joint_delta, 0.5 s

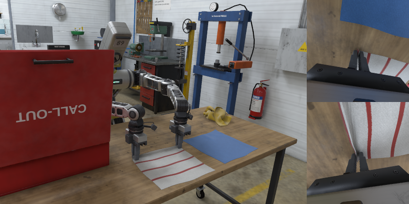R joints 84 10 -79 41 -102 90 -61, 609 -128 14, 3 0 -100, 100 2 3, 10. L joints 90 7 -98 35 96 -84 -61, 616 119 14, 2 0 -100, 100 1 2, 6. Torso joints 292. Base. Camera 1470 -650 573, -78 55 -28, 56 83 5

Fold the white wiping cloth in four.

R498511500523500502511495 L503515500533498501517499 B500500500
